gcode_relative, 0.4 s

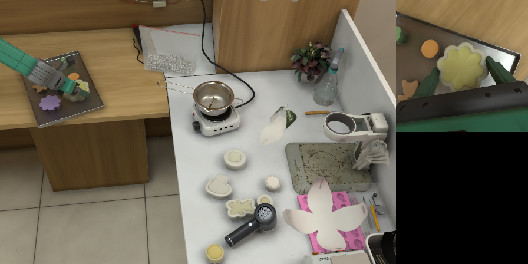R 3 131 37, 35 45 -82, 78 -62 0, 91. Base. Camera 254 -1142 1248, 10 64 -76, 99 -13 2

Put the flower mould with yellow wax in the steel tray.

G91 G1 X2.1 Y-0.1 Z-13.2 A0.0 B0.0 C0.0 S86.0
